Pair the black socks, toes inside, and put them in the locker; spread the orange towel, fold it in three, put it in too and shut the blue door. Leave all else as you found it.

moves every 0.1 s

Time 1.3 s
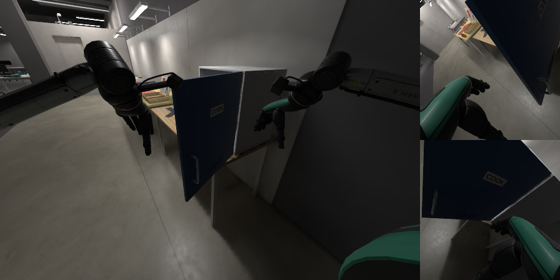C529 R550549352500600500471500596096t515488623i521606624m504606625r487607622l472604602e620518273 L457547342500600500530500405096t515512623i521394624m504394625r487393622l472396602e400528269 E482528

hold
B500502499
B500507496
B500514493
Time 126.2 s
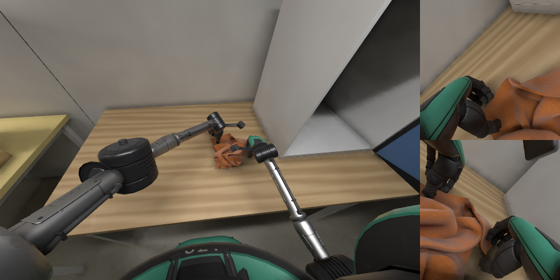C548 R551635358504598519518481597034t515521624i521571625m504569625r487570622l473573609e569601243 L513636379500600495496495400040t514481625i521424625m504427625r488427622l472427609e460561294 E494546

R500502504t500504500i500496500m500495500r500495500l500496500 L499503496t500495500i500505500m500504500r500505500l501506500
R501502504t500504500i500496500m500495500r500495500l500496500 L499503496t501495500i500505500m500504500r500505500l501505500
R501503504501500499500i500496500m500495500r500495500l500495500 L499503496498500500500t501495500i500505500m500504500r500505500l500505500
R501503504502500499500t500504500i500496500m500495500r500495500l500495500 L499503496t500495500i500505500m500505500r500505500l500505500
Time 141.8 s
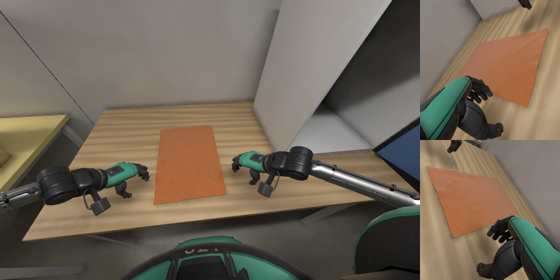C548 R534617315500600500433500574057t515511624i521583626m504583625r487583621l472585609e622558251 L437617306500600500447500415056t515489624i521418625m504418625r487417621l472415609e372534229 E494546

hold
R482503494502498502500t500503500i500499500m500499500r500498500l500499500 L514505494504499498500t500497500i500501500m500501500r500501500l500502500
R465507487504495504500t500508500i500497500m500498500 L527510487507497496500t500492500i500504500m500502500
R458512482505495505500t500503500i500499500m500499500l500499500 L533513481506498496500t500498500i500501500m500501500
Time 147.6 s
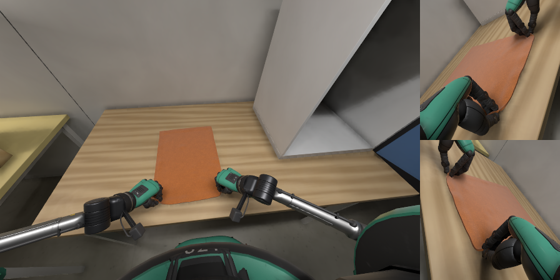C548 R514636310492599508428489568000t515537624i522548625m505549624r487547622l472549609e608580247 L453635302506599510450511414001t516470624i522455624m506454624r487453622l472450610e375548237 E494546

R497501503 L501503504
R497502503 L501503504501500500500
R497502503501500501500 L501503504
R497502503 L501504504
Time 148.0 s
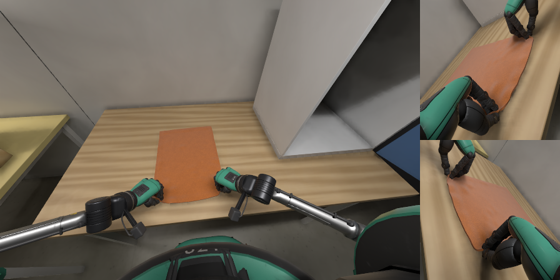C548 R513636311491599508428488568000t515537624i522548625m505549624r487547622l472549609e607581247 L453635303506599511449512415001t516470624i522455624m506454625r487453622l472450610e375549238 E494546

R497502504 L501504505
R497502504 L501504505
R496502504 L502504505
R496502504 L502504505
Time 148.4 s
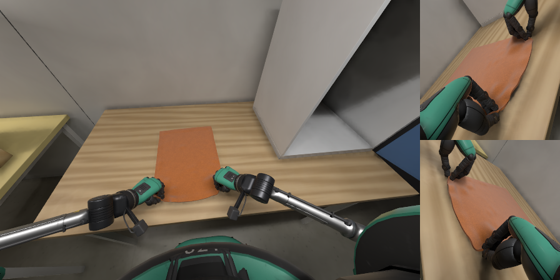C548 R512636312491599509428487568000t515537624i522548625m505549624r487547622l472549609e606581248 L454635304506599511449512415001t516470624i522455624m506454625r487453622l472450610e376549239 E494546

R496503504 L502504505
R497503504 L501505505
R497503504 L501505505
L501505505
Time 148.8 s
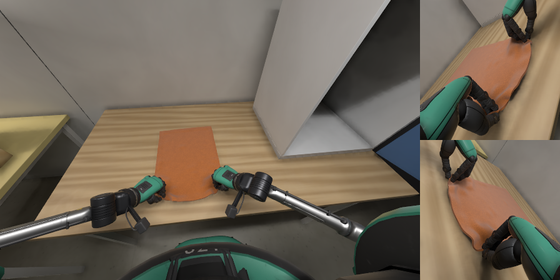C548 R511636313491599509428487568000t515537624i522548625m505549624r487547622l472549609e605582249 L455635305506599511449512415001t516470624i522455624m506454625r487453622l472450610e376550240 E494546

L500505504
R498495505499501499500 L499498506500499500500
R498482509498502499500 L498484510499498500500
R497470513498502498500 L498471514498497501500
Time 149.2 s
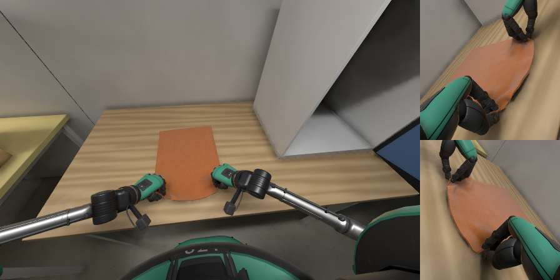C548 R511633314492599508429489569000t515537624i522548625m505549624r487547622l472549609e605583250 L455633307506599510450511414001t516470624i522454624m506454625r487453622l472451610e376550240 E494546

R497465513498502498500 L498465513497497501500
R497472509498502498500 L499472509497498501500
R499485504 L499485504
R500496501 L500496501
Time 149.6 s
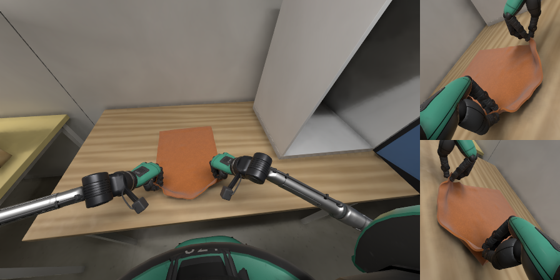C548 R510623318495600506430492571000t515537624i522548625m505549624r487547622l472549609e603583256 L455622311504600507453508412001t516470624i522454624m506454625r487453622l472450610e375546241 E494546

hold
hold
hold
R499489517499503499500 L495490516499496501500
R498480534498507499500 L490480532497493501500
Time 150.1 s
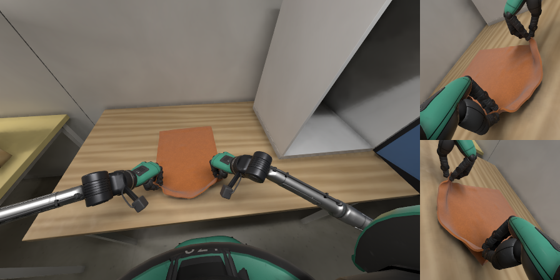C548 R510622318495600505430493571000t515537624i522548625m505549624r487547622l472549609e602583257 L454622311504600506453508412001t516470624i522454624m506454625r487453622l472451610e375546242 E494546

R496478545497509498500 L488478543496491501500
R495485546496510498500 L489484545496490501500
R493493547496510497500 L491494546496490502500
R493503546497510497500 L492503545497490502500e514509533
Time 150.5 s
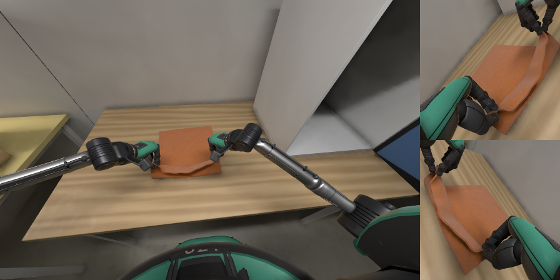C548 R509615336498600501440498580000t515537624i522548625m505549624r487547622l472549609e591585270 L450614328502600501465502406001t516470624i522455624m506454625r487453622l472451610e378548252 E494546

R493513543497510498500 L493513542497490502500
R493520540498509498500 L493519539497490502500
R493524534499508498500 L494525533497492501500
R495525528499506499500 L494527528499494501500
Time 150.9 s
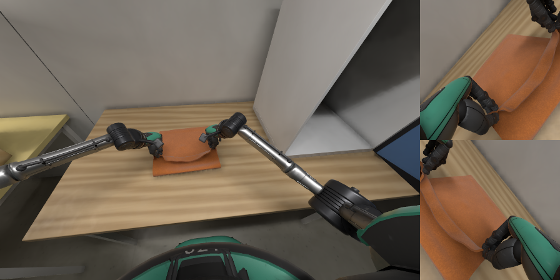C548 R506622355502600496453504588000t515538624i522548625m505549624r487547622l472549609e579586279 L447621347500600495480495402001t515470624i522455624m506454625r487453622l472451610e385553264 E494546

R496526521499505499500 L495528521499495501500
R497524516500504499500 L497525516500496501500
R498515509 L498517508
R500506503 L499507502
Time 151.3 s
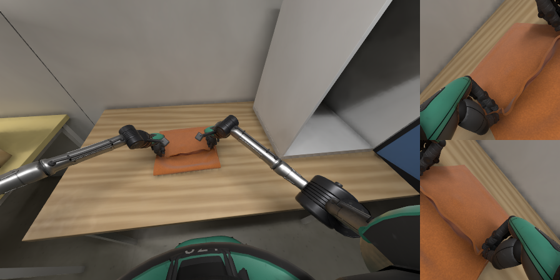C548 R504631362503600494457506590000t515538624i522548625m505549624r487547622l472549609e572586282 L445631354499600494485494401001t515470624i522455624m506454625r487453622l472451610e391558268 E494546

hold
hold
hold
hold
hold
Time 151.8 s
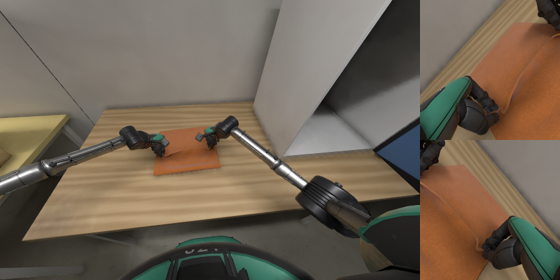C548 R504631363502600495457506590000t515538624i522548625m505549624r487547622l472549609e572586282 L445631354499600494485494401001t515470624i522455624m506454625r487453622l472451610e391558268 E494546

hold
Ri497484493 L500499500t502474491m499507496
R500499500t502516493i499495497m499503499r500508501l498507501 Lt501483495i499502499m498498499r499492501l498493501
R500498500t500494500i500516503m499514501r499520502l497517502 L500498500t500501500i500484503m498478503r499481501l498480502
R500498501t500478501i500525501m499527502r499530501l500529500 L500498501t500515501i500469502m500471501r499474501l500473500
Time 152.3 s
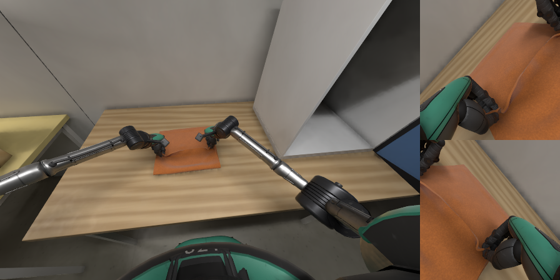C548 R504631363502600495457506590000t514538623i522551626m504553624r487555623l470556610e573586282 L445631354499600494485494401004t515468624i522450625m504448626r487446622l470443611e391558268 E494546

R499499506t501474501i499526500m500523501r500521500 L499499506t500519501i500470500m501475500r500476500l501479499
R498500511t500480500i499517499m501513500r502511498 L499500511i498480499m501489498r501486499l502490499
R497500514t500492499i499510499m500507499r501506498l502507499 L498500514t500506500i499492499m500493499r501492499l501493499
R498499514t500499500m500504500r501504499 L498499514l501495499
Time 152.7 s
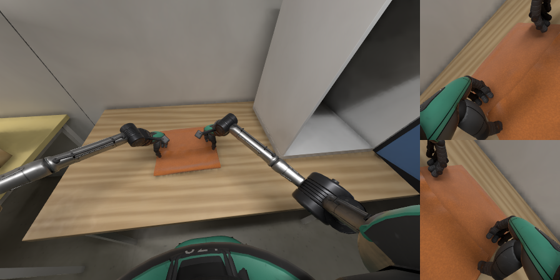C548 R504631366503600495457506590047t515514624i521577626m504576625r488576622l472579610e570585284 L445631358499600494485494401048t515486625i521421626m504424625r487423622l472422610e392558271 E494546

R498495513 L498495513
R498489510 L498490510
R499482502 L500483503
R502478493 L501479494
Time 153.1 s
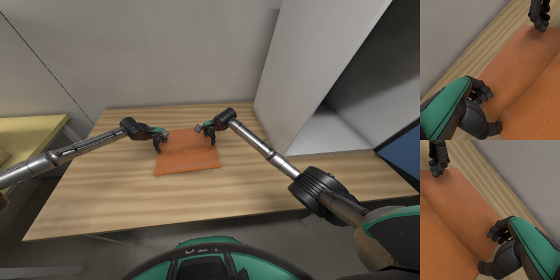C548 R503627370502600495457506590050t515514625i521579625m504579625r488579621l473582609e568583287 L444627361499600494485494401050t515486625i521421626m504421625r487421622l472419609e393557272 E494546

R504480479503501501500 L504480479503499500500e485490486
R505486466506502503500 L506485466506498499500e480491477
R506492454507503503500 L508491455508498499500
R507496447507503503500e533512463 L509495448508499499500
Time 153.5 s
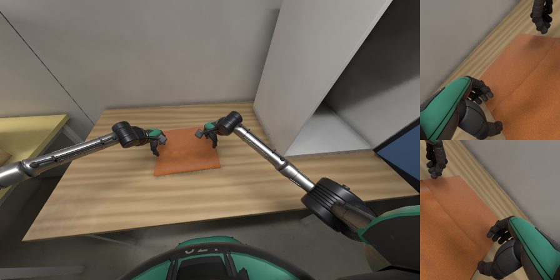C548 R505621358499600502460498592050t515515625i521579625m504579625r488579621l473582609e577587278 L446621350500600502487502401050t515486625i521421626m504421625r487421622l472418609e386554264 E494546

R507498444507502503500 L509498445508499499500
R507498448507502504500 L509499449508498499500
R504499466 L507499467505499499500
hold
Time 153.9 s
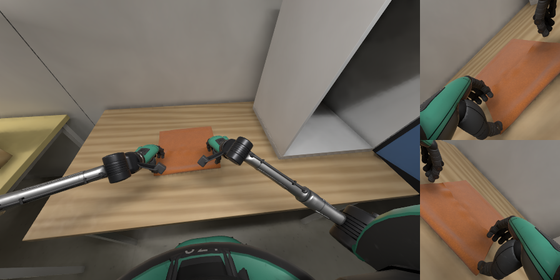C548 R507620339495599512463487592050t515514625i521579625m504579625r488579621l473582609e588590264 L450620331501599513489513402050t515486625i521421626m504421625r487421622l472418609e380553252 E494546

R500501499500500500500 L500501500
hold
hold
R500512499 L499512500
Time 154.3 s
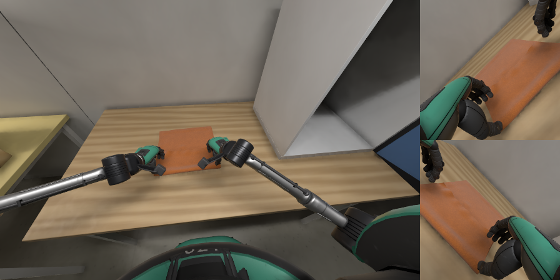C548 R507620339495599512463487592050t515514625i521579625m504579625r488579621l473582609e589590263 L450620330501599513489513401050t515486625i521421626m504421625r487421622l472418609e380553251 E494546

R500525498501500500500 L498525500501500500500
R500530498 L497530500502500500500
R500527499502500501500 L498527501
R501522500 L498522500
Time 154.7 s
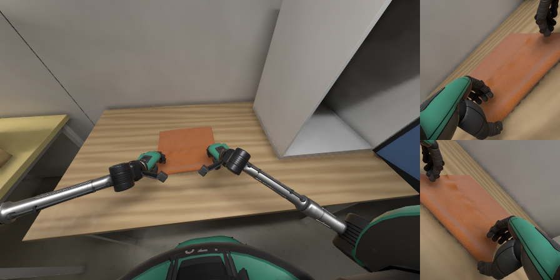C548 R507629338495599513463486592050t515514625i521579625m504579625r488579621l473582609e588592260 L449630331501599514489514402050t515486625i521421626m504421625r487421622l472418609e381557251 E494546

R501517500 L499517500
R500509500500500500500 L500509500
Lt500499500
Lt500499500
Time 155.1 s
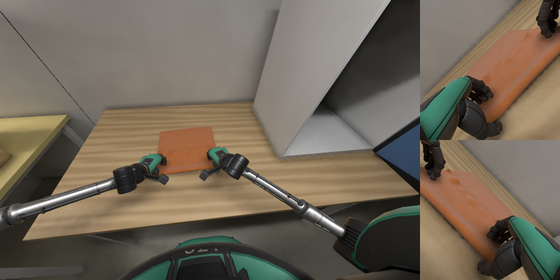C548 R507635339494599514463485591050t515514625i521579625m504579625r488579621l473582609e587592259 L448634332502599514488514402050t515486625i521421626m504421625r487421622l472418609e382559252 E494546

hold
Lt501499500
hold
R500501501 Lt501498500
R500502501
R500503501
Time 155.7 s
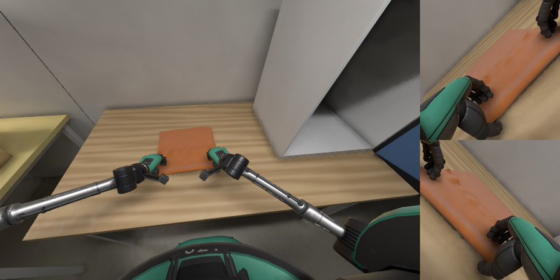C548 R507635339494599514463485591050t515514625i521579625m504579625r488579621l473582609e587592259 L448634332502599514488514402050t515486624i521421626m504421625r487421622l472418609e382559252 E494546

hold
Lt501498500
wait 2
R500502500t500506500i500495500m500495500r500495500l500496500 Lt501495500i500505500m500505500r500505500l500505500
R500501501 L499503500
R500501502t500506500i500495500m500495500r500495500l500496500 L500503501501500500500t500495500i500505500m500505500r500506500l500505500
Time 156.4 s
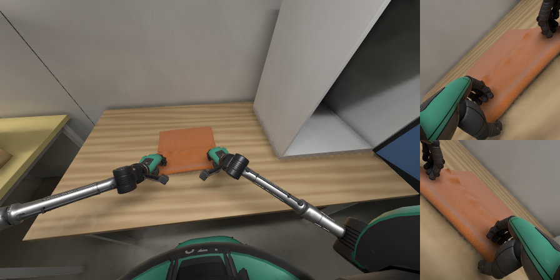C548 R507635339494599514463485592043t515517625i521576625m504575625r488576622l473579609e587592259 L448634331502599514488514402046t515485624i521424626m504424625r487424622l472422609e382559252 E494546

R499501504501500500500t500505500i500495500m500495500r500495500l500496500 L500503503502500499500i500506500m500505500r500506500l500505500
R498501504t500505500i500495500m500495500r500495500l500496500 L500503504t500495500i500506500m500505500r500506500l500505500
R498502504502500501500t500505500i500495500m500495500r500495500l500496500 L499504504502500500500i500506500m500505500r500506500l500505500
R498502504t500505500i500495500m500495500r500495500l500496500 L499504505i500506500m500506500r500506500l500505500
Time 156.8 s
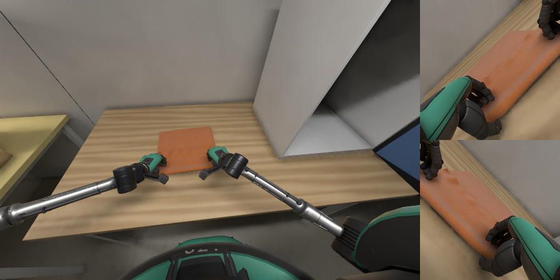C548 R506636340494599515463484591032t515523625i521570625m504570625r488570621l473574609e587593259 L449634333502599515488516402039t514484624i521430626m504429625r487431622l472428609e382559252 E494546

R499502504t500505500i500495500m500495500r500495500l500495500 L500505505502499500500t501494500i500506500m500505500r500506500l500505500
R498502505501500500500t500506500i500494500m500495500r500495500 L500505505502499500500i500506500m500506500r500506500l500505500
R498503505t500506500i500494500m500494500r500495500l500495500 L499505505502500500500t501494500i500506500m500506500r500506500l500505500
R498503504501500501500t500506500i500494500m500495500r500495500l500495500 L499506506t501493500i500507500m500506500r500506500l500505500
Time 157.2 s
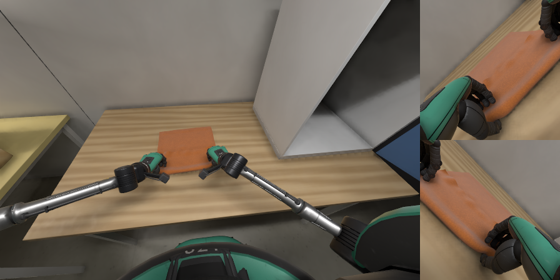C548 R506636341494598517463482591023t515527625i521565626m504565625r488565622l473570609e586593260 L449634334502599517489517402034t514484624i521436626m504435626r487437622l472433609e383560252 E494546

R499503504t500506500i500494500m500495500r500495500l500495500 L499506506t501492500i500507500m500506500r500506500l500505500
R498503505t500506500i500494500m500494500r500495500l500495500 L499506505i500507500m500506500r500506500l500505500e502502504
R498503506t500506500i500493500m500494500r500495500l500495500 L499507505t501491500i500507500m500506500r500506499l500505500e502502504
R498503505t500507500i500493500m500494500r500495500l500495500 L499507505t500491500i500508499m500506499r500506499l500505500
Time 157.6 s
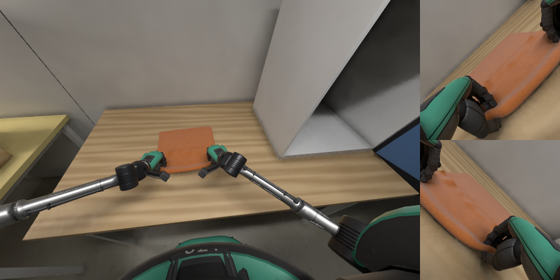C548 R505635343493598517463481591010t515533625i521557626m504558626r488558622l472563609e585593260 L449634336503598517488518402022t515481625i521445626m504443626r487446622l472440609e383560254 E494546

R499503504t500508499i500493499m500494499r500495500l500494500 L499507505i500508498m500506499r500506500l500505500
R499504505t500505498i500492498m500494499r500495500l500494500 L499507506t500490499i500507498m500506499r500505500l500505500
R498504505i500492498m500493499r500495500l500494500 L499507505t500489500m500505500r500504500l500505500
Rt500513497i500495498m500498499r500494500l500493500 L499507504m500505500l501505500
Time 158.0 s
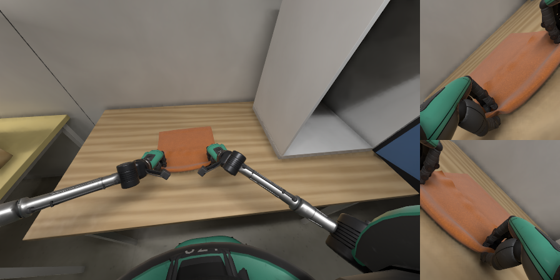C548 R505635344493598517463481591007t516530626i521552626m504553626r488552622l472556609e584593261 L449634337503598518488518402011t514476625i522451625m504449625r487452622l472446609e384560255 E494546

R499502503t501525493i499491497m501497498l500493500 L498505503t501490499m500505500l501505500
R499491507t503535487i498487494m501495496 L497494507t501487499
R498477512499500499500t503538484i498485493m501493496 L497480511t501490498m500502499
R498466514e499492519 L498468514500500500500t501481495i499508497m501504498
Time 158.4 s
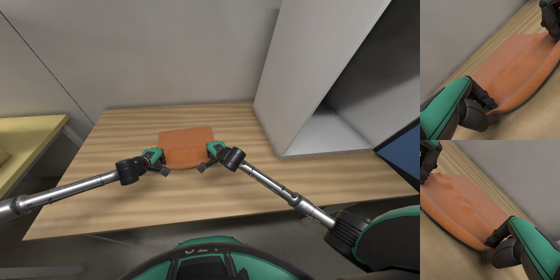C548 R504631346493598517463482591003t516535626i520552626m504553625r488548622l472549610e584592263 L449631339502598518489518402005t515471626i522451625m503451626r487453622l473451609e383559254 E494546

R498466511 L498467511t503471490i498513494m501508496
R499479506 L499477507t504465486i497517492m501510495
R499492501 L500491502
Li495515493
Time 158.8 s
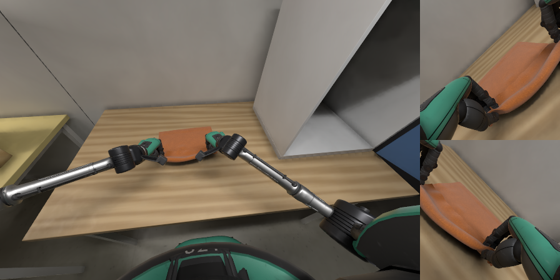C548 R504622349494598516463482591003t517536626i522553626m504554625r488548622l472549609e584590268 L448622342502598517489518402002t515468625i522452625m502451626r487453622l473451609e382555256 E494546

R500500500 Lt504466486i497516492
Lm503510495
hold
hold
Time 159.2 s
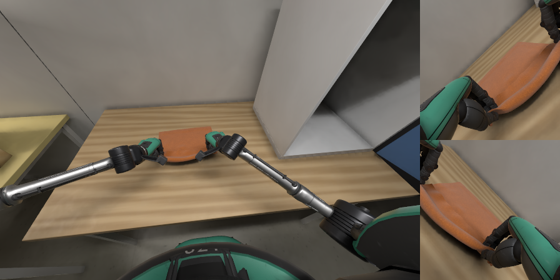C548 R504622349494598516463482591003t517536626i522553626m504554625r488548622l472549609e584590268 L449622342502598517488518402002t514468625i521451625m504451627r487453622l473451609e382555256 E494546

hold
R500490517502499501500 L496490515502501500500m500511494
R499480533504499502500 L492480531504501500500
R497477543505499503500i498482492 L490478541506501499500
